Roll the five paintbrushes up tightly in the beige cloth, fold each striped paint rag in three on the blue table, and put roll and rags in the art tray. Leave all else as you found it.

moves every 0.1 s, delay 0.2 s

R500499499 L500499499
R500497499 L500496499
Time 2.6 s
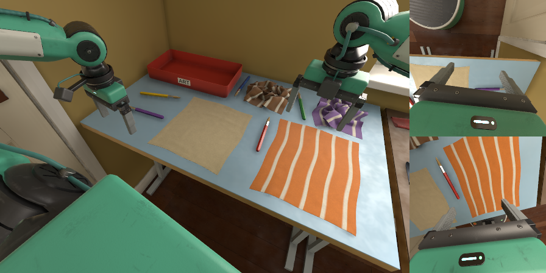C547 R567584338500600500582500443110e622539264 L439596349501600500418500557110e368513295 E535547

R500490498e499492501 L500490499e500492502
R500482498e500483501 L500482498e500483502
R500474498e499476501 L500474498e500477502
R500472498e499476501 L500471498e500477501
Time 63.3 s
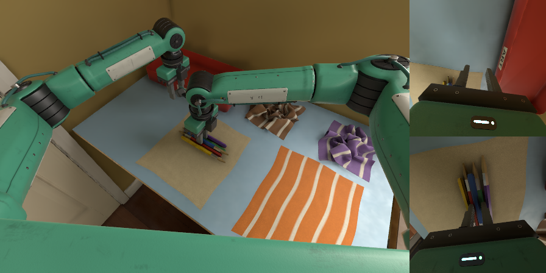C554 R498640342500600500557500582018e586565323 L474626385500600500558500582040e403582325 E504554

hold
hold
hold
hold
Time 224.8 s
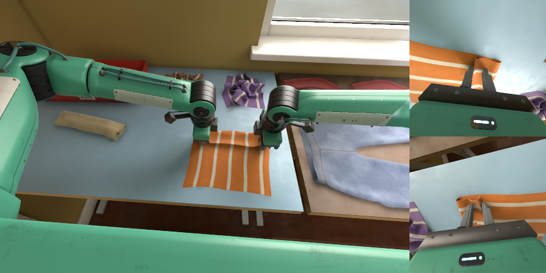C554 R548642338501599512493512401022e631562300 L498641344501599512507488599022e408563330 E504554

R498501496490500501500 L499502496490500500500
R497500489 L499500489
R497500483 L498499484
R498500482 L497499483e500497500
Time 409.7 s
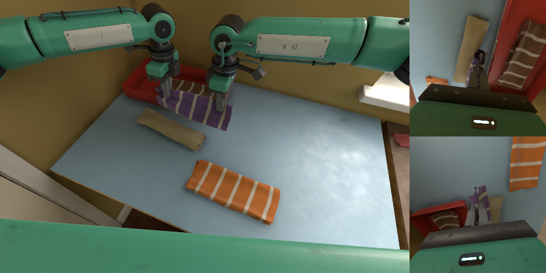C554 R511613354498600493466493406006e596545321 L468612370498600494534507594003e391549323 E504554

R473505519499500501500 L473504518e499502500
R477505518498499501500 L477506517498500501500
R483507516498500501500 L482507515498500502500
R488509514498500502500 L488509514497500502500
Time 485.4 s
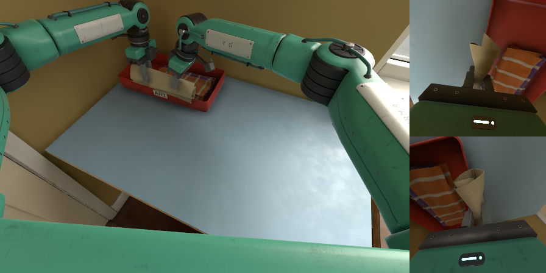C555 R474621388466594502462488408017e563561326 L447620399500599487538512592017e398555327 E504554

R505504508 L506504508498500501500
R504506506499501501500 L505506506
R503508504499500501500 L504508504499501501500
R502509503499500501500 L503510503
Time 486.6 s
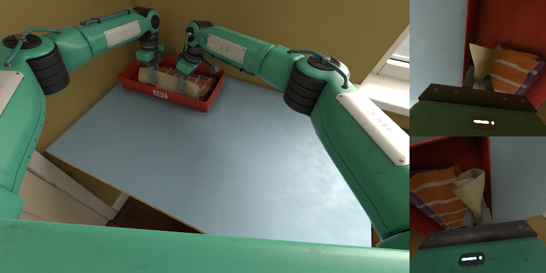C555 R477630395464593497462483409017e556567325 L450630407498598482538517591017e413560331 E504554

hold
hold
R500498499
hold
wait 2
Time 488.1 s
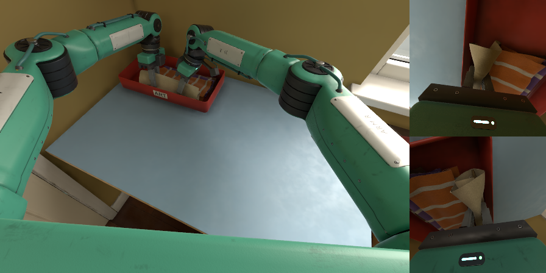C555 R477633395462592494462479410017e554569325 L450633406496598478538521590017e417562332 E504554

R501504500 L502504499
R501504500 L502504499
R501504500 L502504499
R501504500501500500500 L502504499
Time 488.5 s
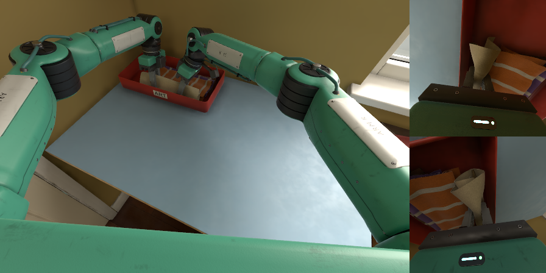C555 R477636396462592494462479410017e553571325 L450635407496598479538521590017e418564332 E504554

R501503499 L502504499501500499500
R501503499502500500500 L502504499502500499500
R501502500 L502503499
R501501500
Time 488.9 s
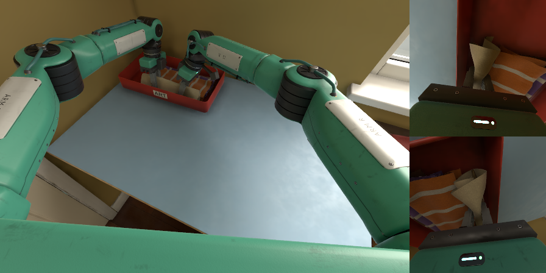C555 R477637396463593494462479410017e552571324 L450637407497598479538520590017e419565332 E504554

R500500499501501500500
R500500499
hold
hold
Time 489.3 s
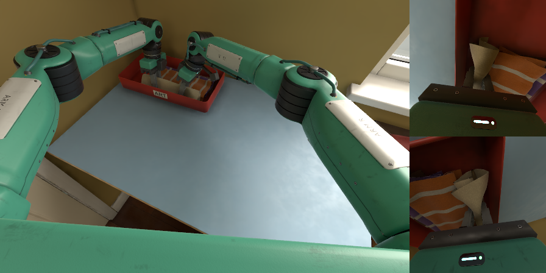C554 R477638396463593496462481410017e552572325 L450638408497598480538519591017e419566333 E504554

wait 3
R501500500500500500510 L502499499500500500510
R501500500500500500513 L502499499500500500514
R501500500 L502499500
R502498500501500501507 L501498500501500500506
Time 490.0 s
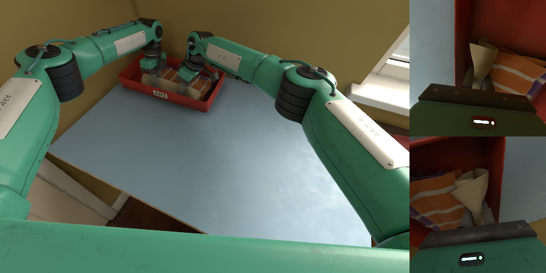C554 R477638397463593495462481410030e552572325 L451638408498598480538519590029e419566333 E504554

R502498500 L501498500
R502498500 L500498500
hold
L501498499
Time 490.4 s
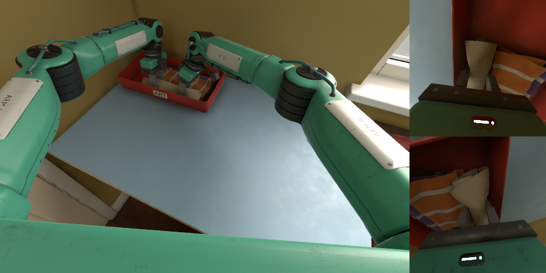C555 R478638397463593496462481409037e552572324 L451638408498598481538519591037e420566333 E504554

hold
L501498498500500500503
R502496499 L500496499
R502494499500500500503 L501494499
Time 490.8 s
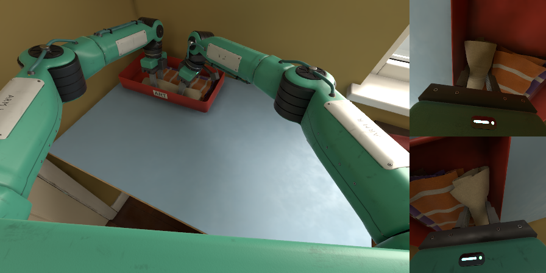C555 R478638397463593496462481409037e552572324 L451638409498598481538519591038e420566333 E504554

R502493500 L501493499
R501493499 L502493499
R501493499 L501493500
R502493499500500500503 L501493499500500501503
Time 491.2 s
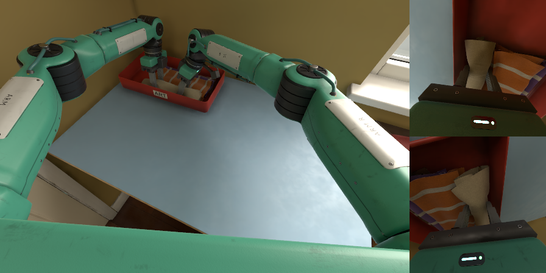C555 R478636398463593496462481410040e552571325 L451636409498598481538519591040e420565333 E504554

R502494500 L501493499
R502494499 L502494499
L501496499
R501497498
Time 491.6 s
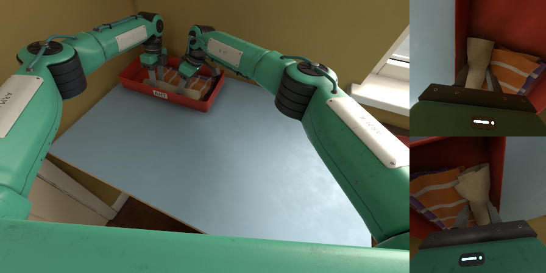C555 R478634398463593496462481410043e552570325 L451634409497598480538519591043e421564333 E504554

hold
hold
hold
hold
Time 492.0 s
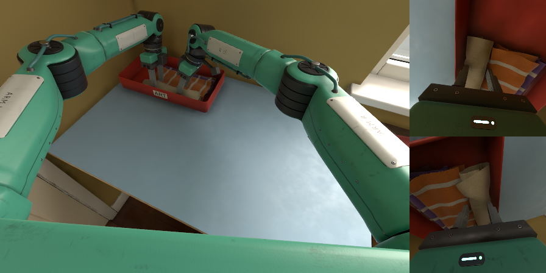C555 R478634398463593496462481410043e552569325 L451633410497598480538519591043e421564333 E504554

hold
hold
L500498497
R502499497
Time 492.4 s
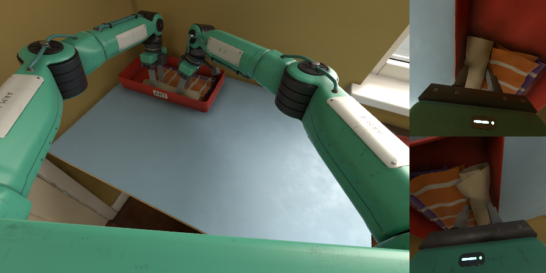C555 R478634398463593496462481410043e552569325 L451633410497598480538519591043e421564333 E504554

hold
hold
hold
hold
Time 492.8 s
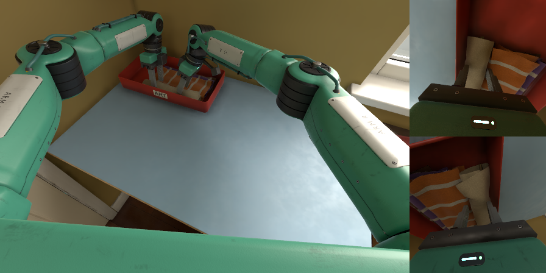C555 R478634398463593496462481410043e552569325 L451633409497598480538519591043e421564333 E504554

hold
R501494499501500500500 L501494498501500499500
R501490500502500499503 L501490499501500499503
R502488500 L501487500502500500500
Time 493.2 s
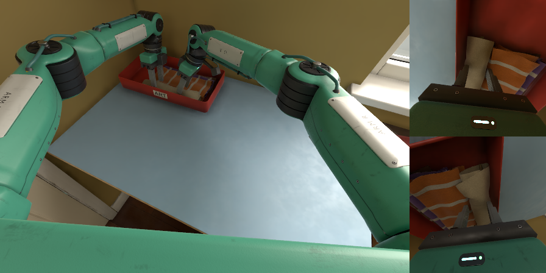C555 R478633398463593496462481409043e553569325 L451633409498598481538519591043e420563333 E504554

R502488499501500499500 L502488500502500500500
R503488500501500500500 L502488500
R502488499502500500504 L501488499501500499504
R501487498503500499500 L501487497502500499500e496492500
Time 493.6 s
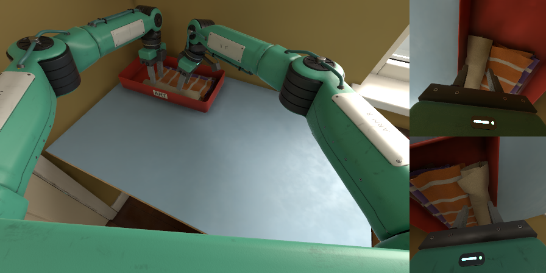C555 R478629399464593498462483409046e553567325 L451629410498598483538517591046e419561333 E504554

R501485496503500498504 L501485496504500498504
R501484495504500499500 L500484495504500498500
R502484495504500499504 L501484495504500498504
R502485495504500499500 L501485495503500499500
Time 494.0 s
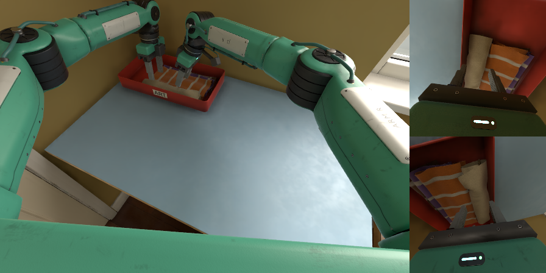C555 R479623398466594501462487409054e556563326 L452623409500599487539512591054e414557332 E504554

R501486495503500499500 L501485496503500499500
R501491497502500499500 L501490497502500499500
R500495498
hold
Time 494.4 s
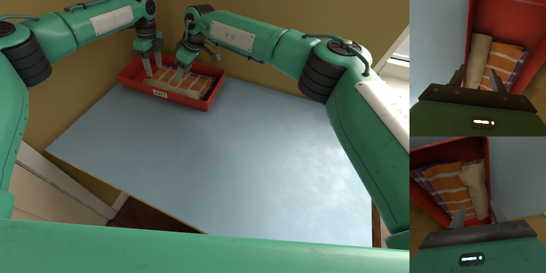C555 R479618397467594506461493408058e561559326 L452617408502600491539507592058e408554330 E504554

hold
hold
hold
R506501501502501497494
R511504504504501494500
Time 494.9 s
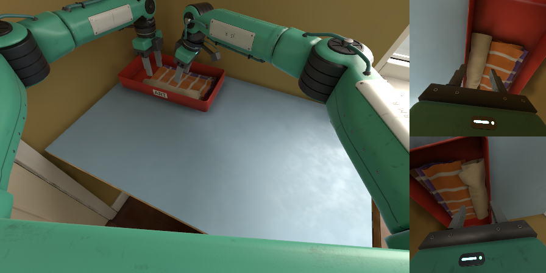C555 R479617397467594507462493408058e561559326 L452617408502600491539507592058e407553330 E504554

R514507506505500492494
R516508507505500492500
R516510507505501492494
R517511507505501492500
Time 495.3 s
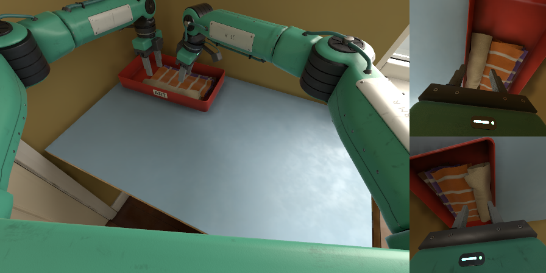C555 R482619399474596511461500408046e561557326 L452617408502600491539507592058e407553330 E504554

R515513507505501492494
R514514506506501492500
R512514505506500492494
R512514505505500492500
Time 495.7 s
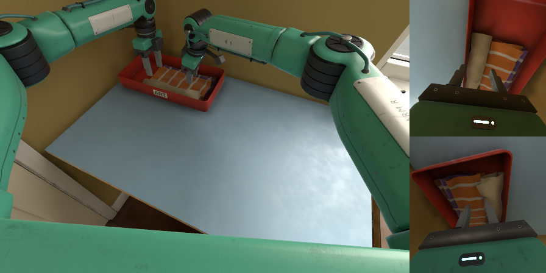C555 R489625403487597519460512409034e561557326 L452617408502600491539507592058e407553330 E504554

R510512504505501492494
R508511503505501492500
R505509500503501495494
R502510498
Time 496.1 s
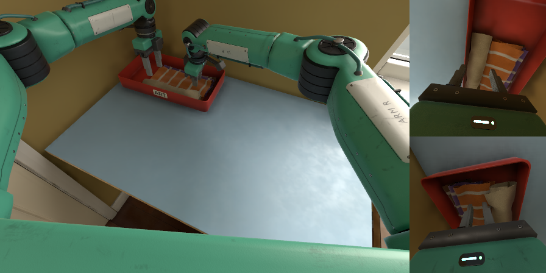C555 R493631405497597525462522410022e559558326 L452617408502600491539507592058e407553330 E504554

R501510498500500500494
R500510498
R499506496500500500497
R499503494
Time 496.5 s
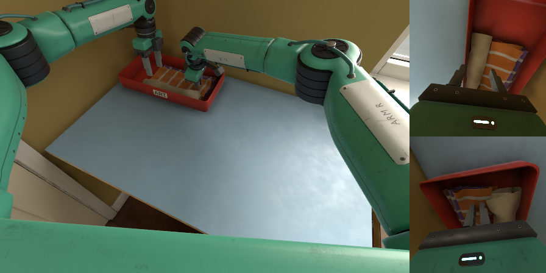C555 R494635405502596528462526411010e558560326 L452617408502600491539507592058e407553330 E504554

R499500493501500500497
R498500493
R498501493
R498501493
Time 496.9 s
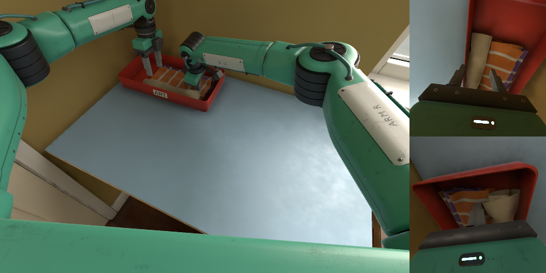C555 R493638403502596528462526411000e558561326 L452617408502600491539507592058e407553330 E504554

R499502494
R500502496
R500503496e497501499
R500502497
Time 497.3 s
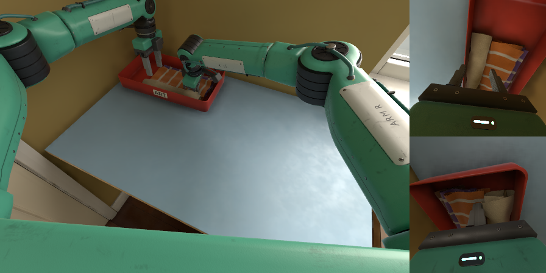C555 R492638401502596528462527411000e559560326 L452617408502600491539507592058e407553330 E504554

hold
hold
R501496500499500501500
R502492501498500501500
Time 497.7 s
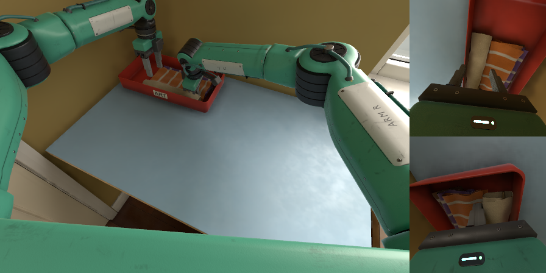C555 R492640400502596528462527411000e559561326 L452618408502600491539507592058e407554330 E504554

R502490502498500501500
R502489501498500501506
R501487500497500502500
R500484498496500503505
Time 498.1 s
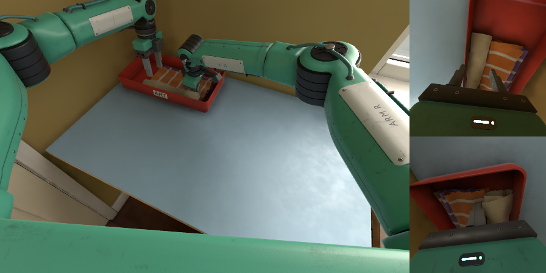C555 R492638401501597526462524411000e558560326 L452618408502600491539507592058e407554330 E504554

R500483497496499504500
R500483497496500504505
R500483498495500503500
R499482498495500503500
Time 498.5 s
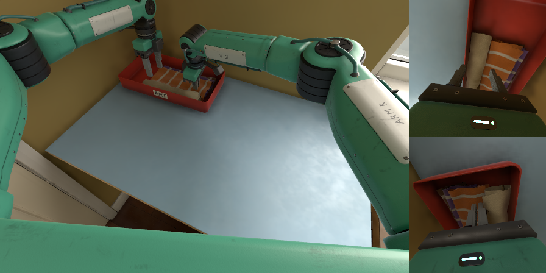C555 R492632401496598520462517409008e560558326 L452618408502600491539507592058e407554330 E504554

R499482497496499504500
R500483497496500503500
R501489498497500502500
R500495498499500501505
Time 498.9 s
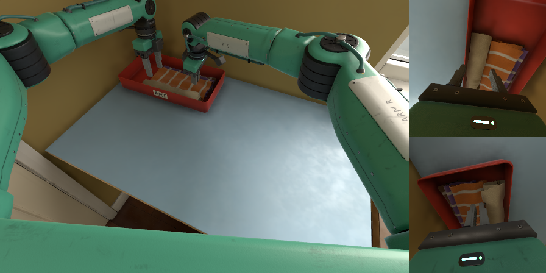C555 R491626401492599515461510408008e560556326 L452618408502600491539507592058e407554330 E504554

hold
hold
R501499499500500500497
hold
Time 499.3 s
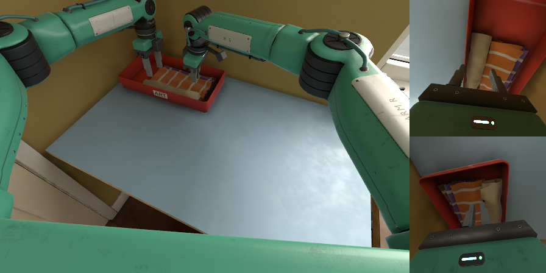C555 R491623400490599512461507408013e560556326 L452618408502600491539507592058e407554330 E504554

hold
hold
R505497493 L503496494501500500500
R508493487499500499508 L506493490501500500509
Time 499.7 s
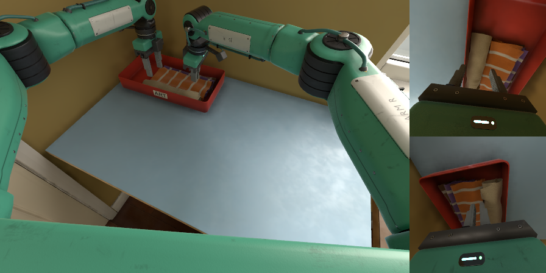C555 R491623401490599512461507408010e560556326 L452618408502600491539507592058e407554330 E504554

R513490482498501498500 L508490486501500501500
R514488478498501499515 L511489483501501501509
R517487475498501499500 L512488479502501500500
R519485471498501499516 L514487477502501500509
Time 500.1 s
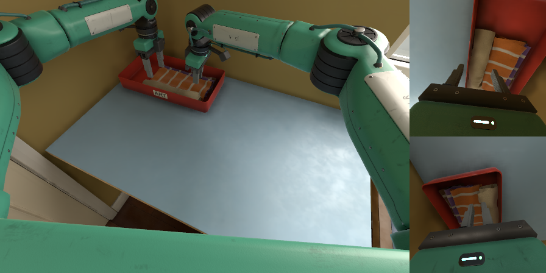C555 R494621395492599510461506408029e565554326 L454615404501600493539506592075e405552329 E504554

R520485468498500498500 L515486475
R521484466498500499515 L517486473500500500508e495490497
R523486464498501499500 L517487471501500500500e494490497
R524486463498501499515 L517487470501501501509
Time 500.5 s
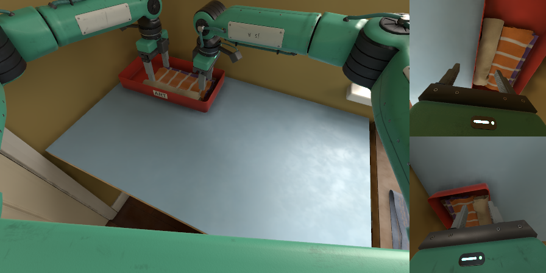C554 R503614382494599508460505408064e582547324 L461609393501600495540504592092e398548326 E504554

R524487462498500498500 L518489469
R524489462498500498516 L518490470501501500509
R524491463497501499500 L518491470
R524492464497501499515e527492488 L518493471501500500500
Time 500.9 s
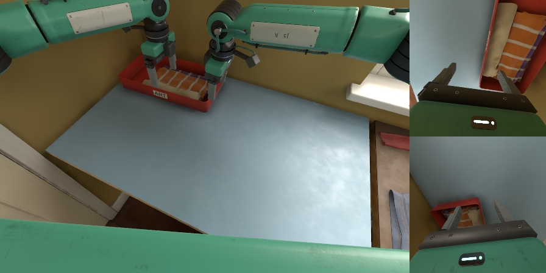C554 R511609369496600507460504409089e592543321 L467606383500600496541503591110e395545325 E504554

R522493466 L517495472
R521494467498500498500 L516495474501501500500
R518494471498501498500 L514496476e503496501
R516495474497501498500 L512496479501501500500e504494501
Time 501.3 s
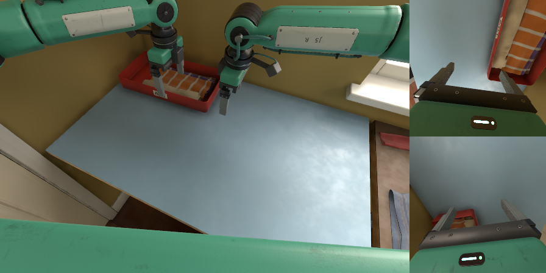C554 R520607354497600504459503409110e605539316 L474603371500600498541502591110e394544324 E504554

R513496479 L510497483
R510497484498500499500 L508497487501501500500
R505498491 L504498492
R502499496
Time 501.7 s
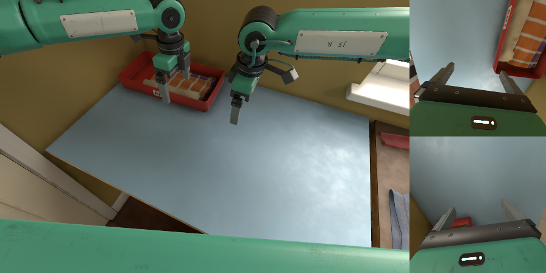C554 R527604344499600501458501409110e613537311 L479602363500600500542500591110e394541324 E504554

hold
R500499499
hold
hold
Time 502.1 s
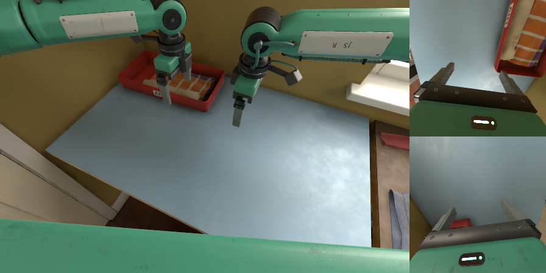C554 R528604343500600500458500409110e614537311 L479602363500600500543500590110e394541324 E504554

R499499500 L500499500
hold
hold
hold
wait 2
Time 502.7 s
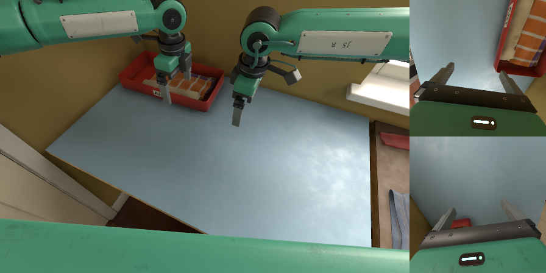C554 R527604344500600500458500409110e613537311 L479602363500600500543500590110e395541324 E504554

hold
hold
hold
hold
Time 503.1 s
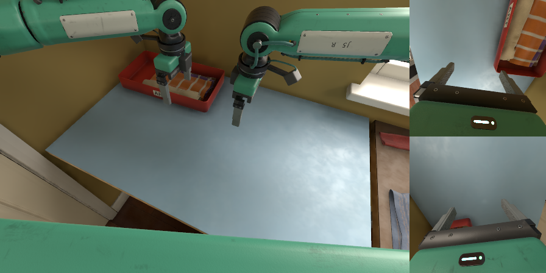C554 R527604344500600500458500409110e613537311 L479602363500600500543500590110e395541324 E504554

hold
hold
hold
hold
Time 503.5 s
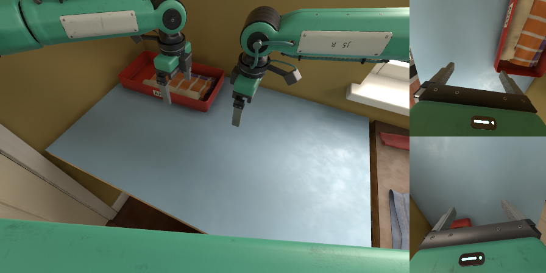C554 R527604344500600500458500409110e613537311 L479602363500600500543500590110e395541324 E504554

done
